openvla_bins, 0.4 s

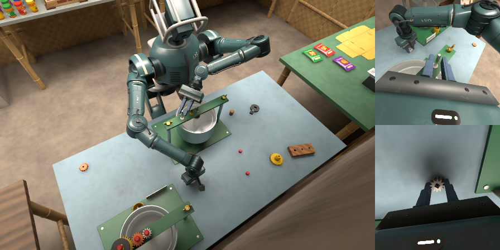R 23 284 1070, -5 54 84, -80 48 -36, 32. L -22 -60 989, -43 90 0, -88 -41 22, 19. Base. Camera 1061, 5 -55 -84

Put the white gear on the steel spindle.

128 126 124 128 128 128 0 161 116 97 136 126 118 52 128 128 128
